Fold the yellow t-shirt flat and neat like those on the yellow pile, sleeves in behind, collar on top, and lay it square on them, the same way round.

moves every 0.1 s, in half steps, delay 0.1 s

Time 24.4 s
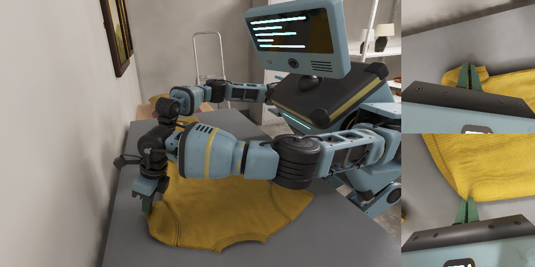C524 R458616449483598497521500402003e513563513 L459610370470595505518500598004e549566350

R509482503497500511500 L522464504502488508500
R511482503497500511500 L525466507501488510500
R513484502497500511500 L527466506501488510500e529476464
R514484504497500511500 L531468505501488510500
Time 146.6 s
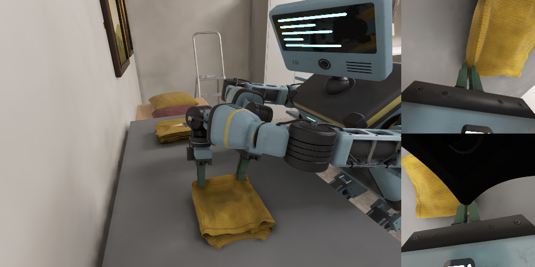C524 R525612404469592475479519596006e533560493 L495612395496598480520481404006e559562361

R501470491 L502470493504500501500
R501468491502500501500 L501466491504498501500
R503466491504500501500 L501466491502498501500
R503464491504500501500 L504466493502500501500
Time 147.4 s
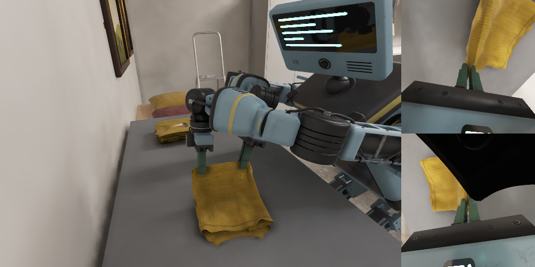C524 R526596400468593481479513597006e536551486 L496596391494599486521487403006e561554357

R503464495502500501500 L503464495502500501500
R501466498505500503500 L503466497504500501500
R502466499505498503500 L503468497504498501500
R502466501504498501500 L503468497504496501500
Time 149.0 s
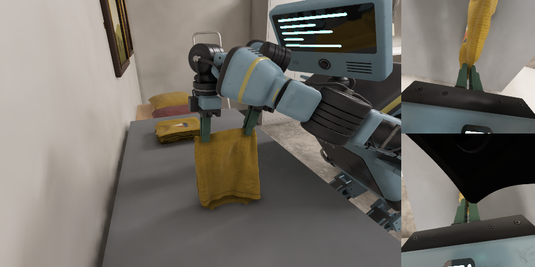C524 R529569401466593489469499595006e543536481 L500569390492600497531500405006e566542355

R499480509505486503500 L504480501505486503500
R499480511505486503500 L504482501505486503500
R498482513504486501500 L504482501505486503500
R498484513502486501500 L504484501504486501500
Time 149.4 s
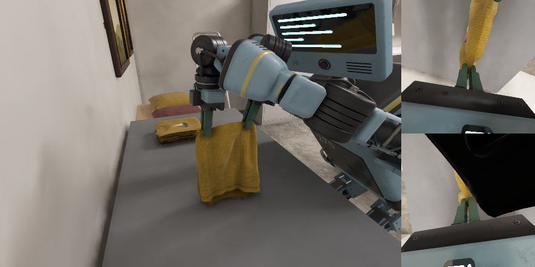C524 R529565403466593489459496591006e544534483 L501565390490599500541504409006e567541355

R497484518503486503500 L504484501504486501500
R498486520505486503500 L504486501503486503500
R495488518505486503500 L504486501503486503500
R497490518505486503500 L504490501504486501500
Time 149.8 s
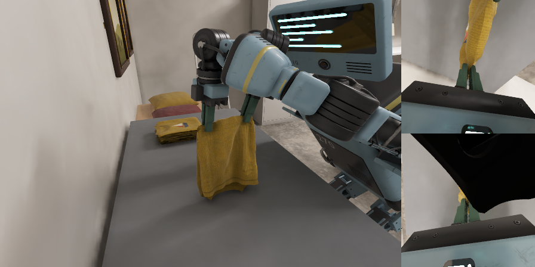C524 R528562407465593488451493587006e543533487 L502562390489599501549507413006e568539354

R497492511 L502494499
hold
R500500500 L500500500501498502500
hold
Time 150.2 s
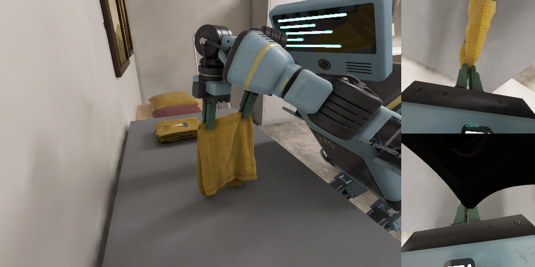C524 R528561409465593488447491584006e543533488 L502561390489599503553508416006e568539354

L500500500500500500500
hold
hold
hold
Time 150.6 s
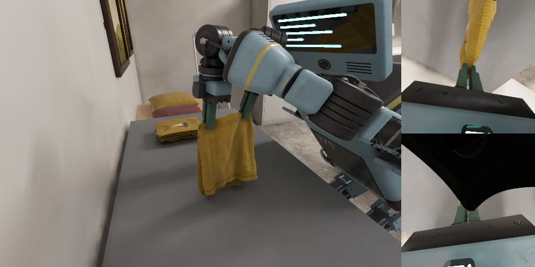C524 R528561409465593488447491584006e543533488 L502561390488599503553508416006e568539354

hold
hold
hold
hold
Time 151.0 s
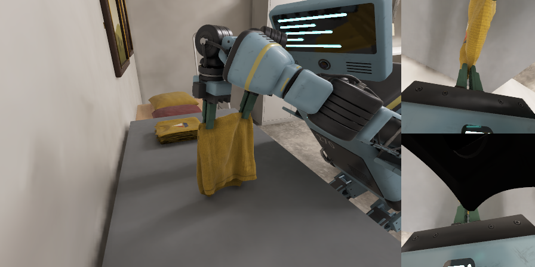C524 R528561409465593488447491584006e543533488 L502561390488599502553508416006e568539354

hold
hold
R495498506502490501500 L503498497501490502500
R491496513503480503500 L505496496503480503500
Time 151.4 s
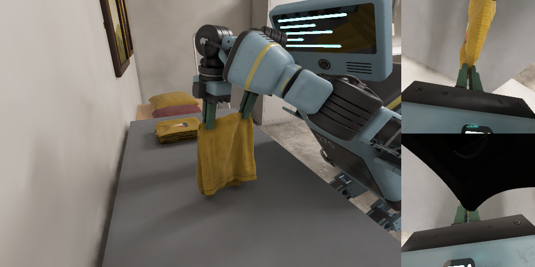C524 R527561409465593487445490583006e543533489 L503561390488599502555509417006e568539353

R488494516503478503500 L505494496504478505500e511492482
R488494516503478503500 L505494496503478503500
R490494514503478503500 L507494496503478503500
R488494514503478503500 L505494496503478503500
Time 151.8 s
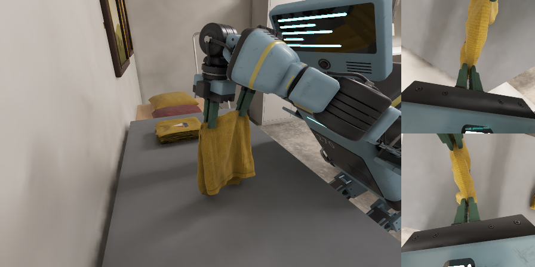C524 R525560412465592484434488574006e542534494 L504560389485599502566512426006e570538350

R485494513503478503500 L503494497503478503500
R485494513503478503500 L503494497506478505500
R486494510503480503500 L504494499504478505500
R486494510503480503500 L504492499503478503500
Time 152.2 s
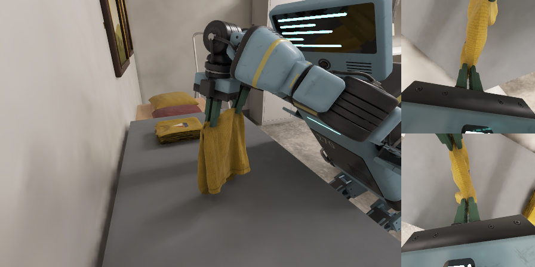C524 R522558415466592480422484560006e541536497 L505558388481598502578516440006e571537348

R485494511503478503500 L502492499503480503500
R483494512504478505500 L499494498503480503500
R482492510502478508500 L499494498504478505500
R482490510502480508500 L499492498503478510500
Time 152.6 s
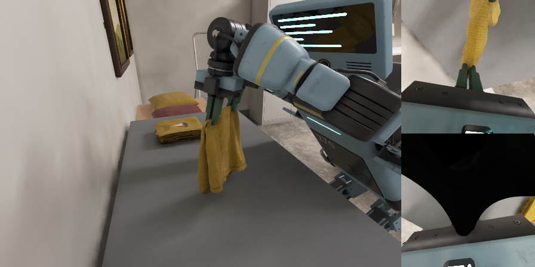C524 R519557417466591478415480548006e540537500 L505557388479598502585519451006e572537347

R480490510503480510500 L498490501503480510500e510488493
R480492510503480510500 L498490501503480510500
R478492511503480510500 L498490501503480510500
R476490510503480510500 L498492501503480510500
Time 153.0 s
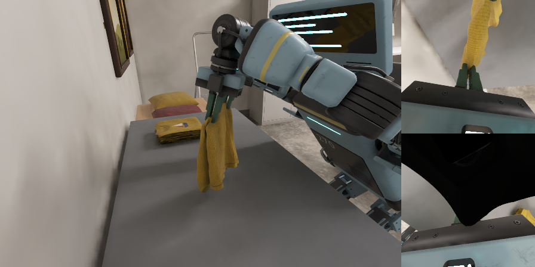C524 R515555419464590474410474535006e540538503 L505555388472596500590526465006e574535345

R475490506503480510500 L498490501503480510500
R476490505502480508500 L498490499503480510500
R476490505502480508500 L498490499503480510500
R476490505503480510500 L498490501503480510500
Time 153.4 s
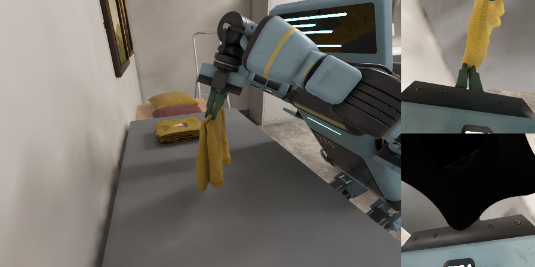C524 R509553421463588471408467520006e539540505 L504553388466594497592533480006e575534344

R476492503503480510500 L498490501503480510500
R475492501501480510500 L498492499503480510500
R474492497501482510500 L498492499503482510500
R476490497499484511500 L496490499501484510500
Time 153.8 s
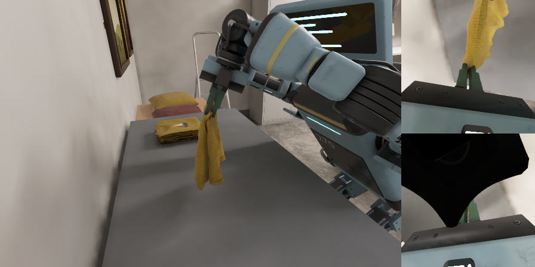C524 R504551422461586466408461506006e539541506 L504551388460592493592539494006e576532344

R476490497499486511500 L493490498499486511500
R474490497499488511500 L493492498499488511500e507488502
R474492496499486511500 L491492499499486511500
R475492495499486511500 L489490497499486511500
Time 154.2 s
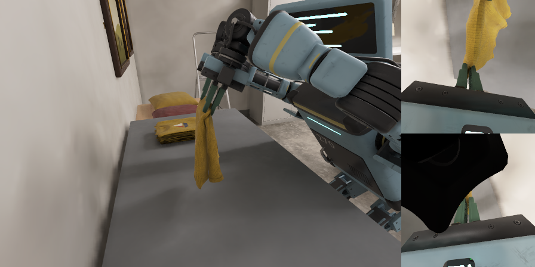C524 R498549421458582461412453495006e538542506 L502549388454588488588547504006e577530345

R474492496499486511500 L487490498499486511500
R474490496499486511500 L486490496499486511500
R475490495499488511500 L486492496499486511500
R475490493499488511500 L486492496499486511500
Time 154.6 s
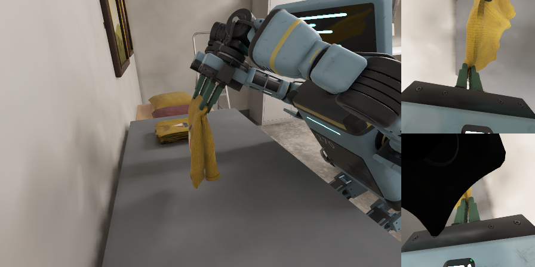C524 R493548420456579457416447488006e538543506 L499547387449584483584553512006e577529346

R473492494499486511500 L486492496499488511500
R473494494499486511500 L486492496501488510500
R484496496 L491494497500492506500
R495498497499498502500
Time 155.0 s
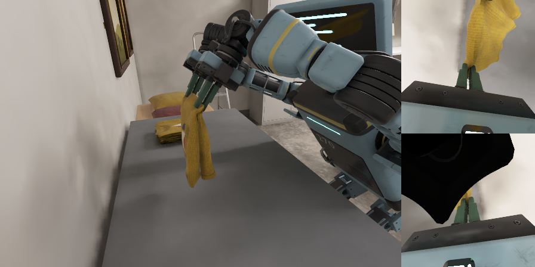C524 R487546419455576452421441481005e537544505 L496546386445581478579559519006e576529348

hold
hold
hold
hold
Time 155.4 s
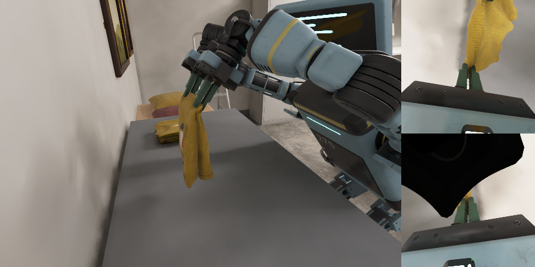C524 R487546418455575452422441481005e537544505 L496546386445580477579559519006e576529348

hold
L500500500
hold
hold
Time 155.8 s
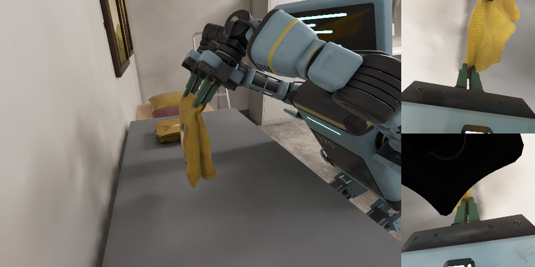C524 R487546418455575452422441481005e537544505 L496546386445580477579559519006e577529348

hold
hold
hold
hold
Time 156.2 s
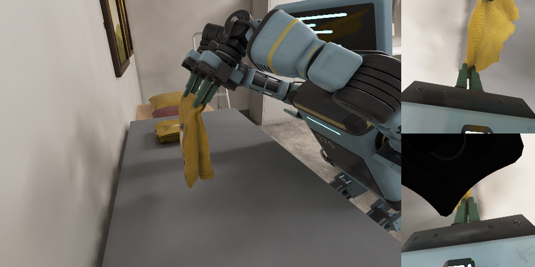C524 R487546418455575452422441481005e537544505 L496546386445580477579559519006e576529348

hold
hold
hold
hold
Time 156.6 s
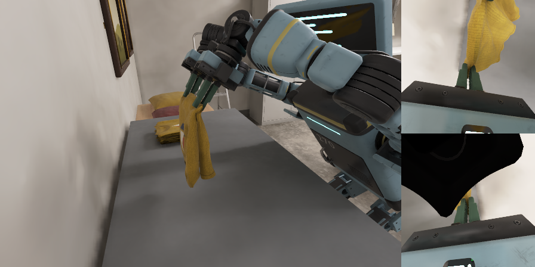C524 R487546418455575452422441481005e537544505 L496546386445581477579559519006e576529348

hold
hold
hold
B500498500
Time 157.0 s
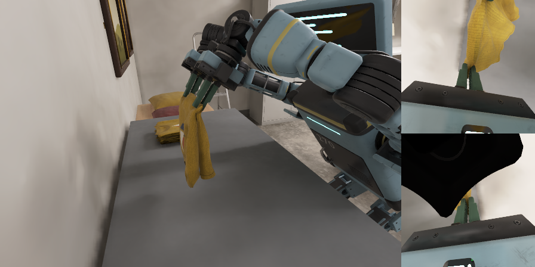C524 R487546418455575452422441481005e537544505 L496546386445581477579559519006e576529348

B501494500
B501491500
B501488500
B502486500
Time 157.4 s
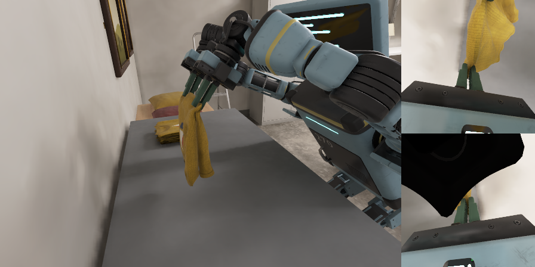C524 R486546422455575452422441481005e536544509 L495546390445581477579559519006e575529351

B502483500
B502481500
B502478500
B503476501
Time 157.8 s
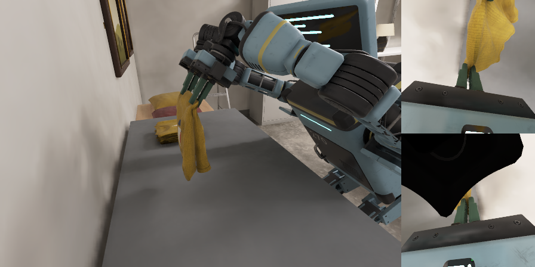C524 R484546429455575452422441481005e534544516 L493546397445581477579559519006e573529359

B503473501
B503472500
B504470500
B504468500
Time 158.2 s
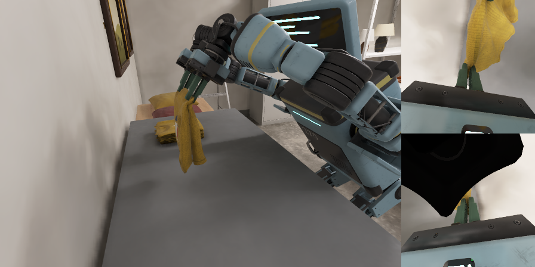C524 R480546441455575452422441481005e530544528 L489546408445580477579559519006e569529371

B504466501
B504465500
B504463500
B504463500
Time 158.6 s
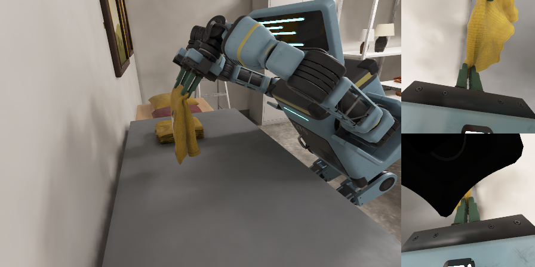C524 R475546455455575452422441481005e525544542 L484546423445580477579559519006e564529385

B504462501
B505461501
B505460500
B505460500
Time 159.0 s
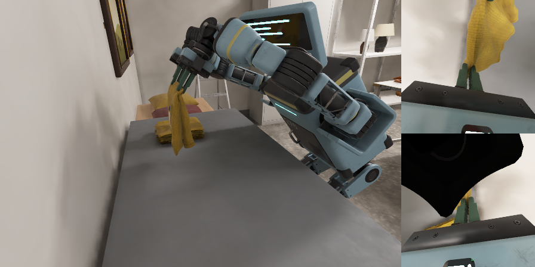C524 R469546473455575452422441481005e519544558 L478546441445581477579559519006e559529401

B504461501
B504461501
B504461500
B505461500
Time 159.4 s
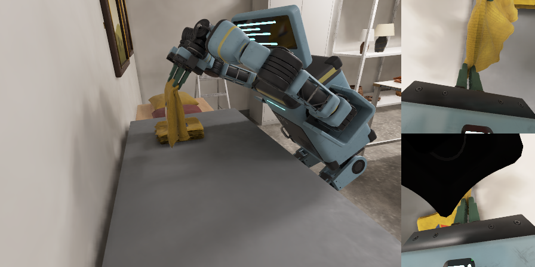C524 R464546487455575452422441481005e514544575 L474546455445580477579559519006e554529418

B505462500
B504462501
B504463501
B504465500
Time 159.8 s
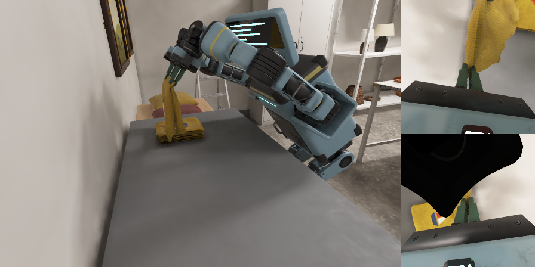C524 R459546505455575452422441480005e508544590 L468546473445580477578559519006e549529433

B504467500
B504469500
B503471500
B503472500
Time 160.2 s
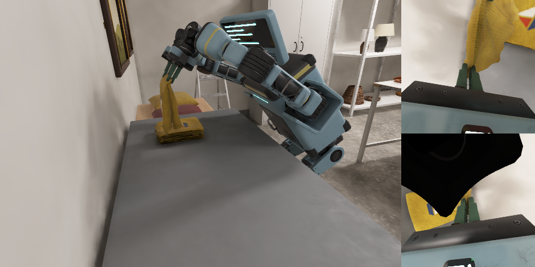C524 R454546516455575452422441481005e504544603 L464546484445581477579559519006e544529446

B503474501
B503477501
B502479500
B502481500
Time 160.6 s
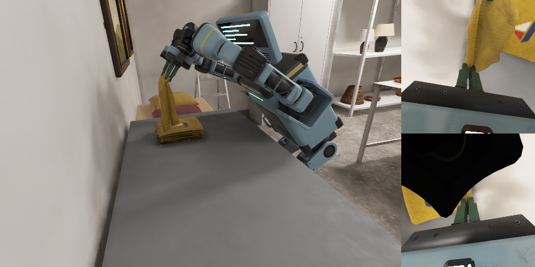C524 R451546526455575452422441480005e501544613 L460546493445581477579559519006e541529456

B502484500
B502487500
B501490500
B501492500
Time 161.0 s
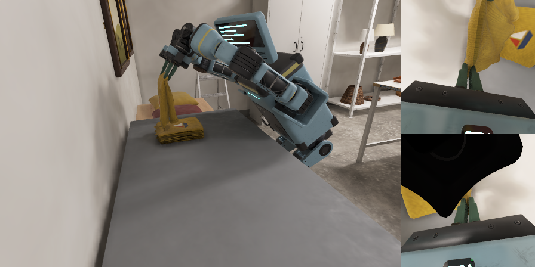C524 R449546531455575452422441480005e499544619 L458546499445581477579559519006e539529462

B500495500
hold
hold
hold
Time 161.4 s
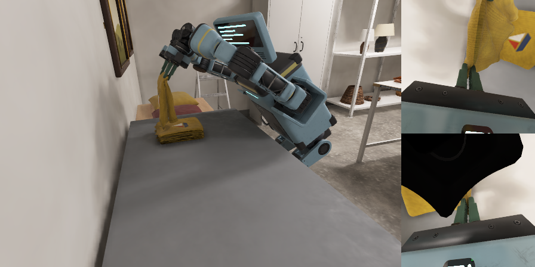C524 R449546533455575452422441480005e498544620 L458546500445580477578559519006e539529463

hold
hold
hold
hold
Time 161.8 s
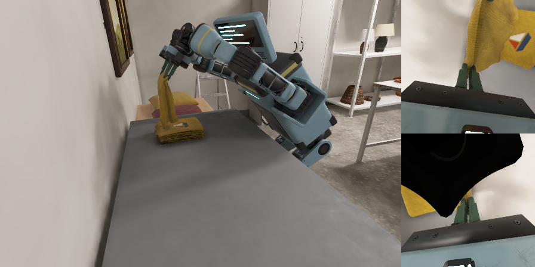C524 R449546533455575452422441480005e498544620 L458546500445580477578559519006e539529463

hold
hold
hold
hold
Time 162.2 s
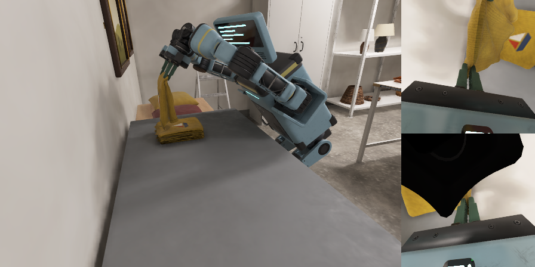C524 R449546533455575452422441480005e498544620 L458546500445580477578559519006e539529463

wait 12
R484500496499500502500 L482500497499500502500
R467500493500500506500 L465500494500500506500
R460502491500500506500 L456502494500500506500
R460500491498500507500 L458502494498500507500e479522515
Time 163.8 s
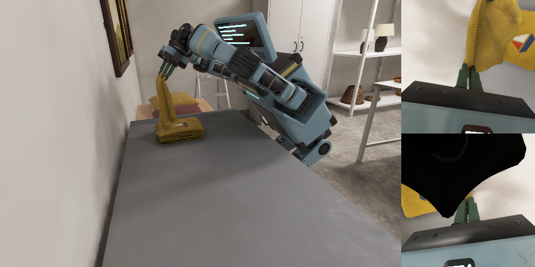C524 R445546532453574452423439481005e498545617 L454546499443579477577561519006e537530465

R464500492498500507500 L461500495499500509500
R467502493499502509500 L463502495499500509500
R467502493499502509500 L465500496499500509500
R469502493498500507500 L465502496498502507500
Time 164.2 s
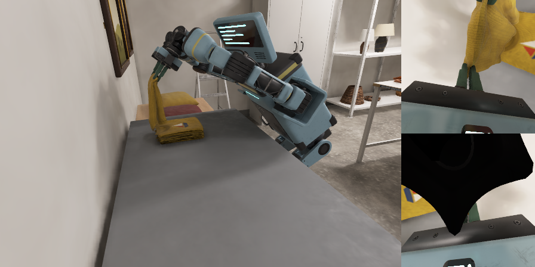C524 R436546530449570451427434482005e498546614 L444546498439575476573566518006e534534468

R469502493498500507500 L467502495498502507500
R471502494498500507500 L471502494500500508500
R473502494498500507500 L474502496500500508500
R475504495498500507500 L475504495498500507500
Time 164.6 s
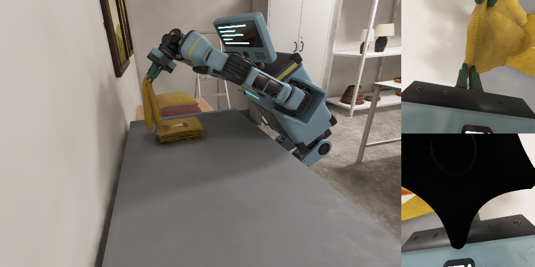C524 R430547529446567450430431483005e497547612 L438547497435572476570569517006e532536470

R477506494 L475506495
R477508494 L476508497499500502500
R477510494501502502500 L478510496
R479512494 L479512494501500502500
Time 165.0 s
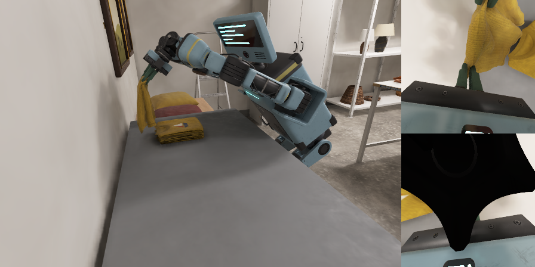C524 R425548528444566450431430483005e497548608 L433548496433570475569571516006e530537473

R480514496499500502500 L480514496
R480516496 L480516496
R480518496 L480518498499500502500
R484518495 L482518497
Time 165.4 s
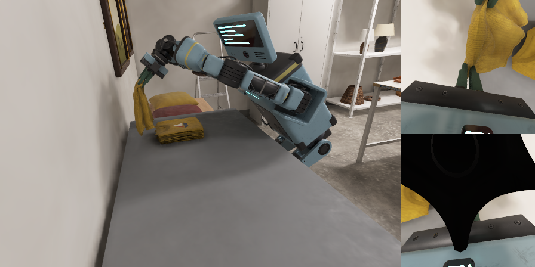C524 R421551526444565450432429484005e497550606 L429552495433570475568571516006e528540475

R486518496501500502500 L486518496
R489518497 L489516497
R491518499 L491516499501500502500
R496516499 L494516500
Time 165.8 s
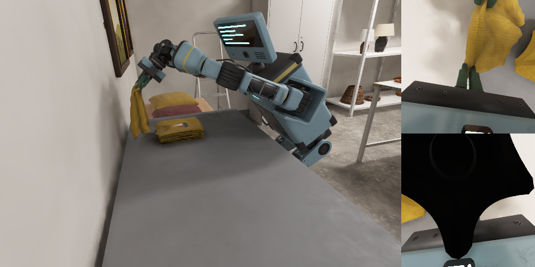C524 R418556526443565450432428484005e496552605 L426556494432569475568572516006e527542475

R498516501 L498516499
R500516500499500498500 L500516500501500498500
R500516500 L502518499
R500516500501500498500 L502518499501500498500
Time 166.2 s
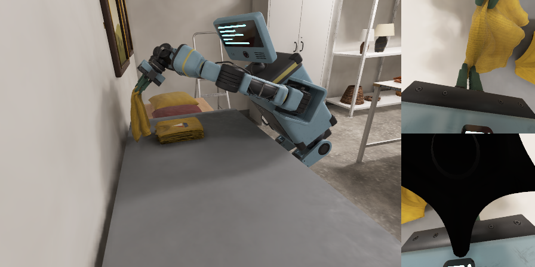C524 R417559526444566450432429484005e495554606 L425559494433570475568571516006e527544474

R502518501501500498500 L502518499
R502518499501500498500 L500516500501500498500e498498501
R500516500501500498500 L500516500
R502514499 L502514501499500498500
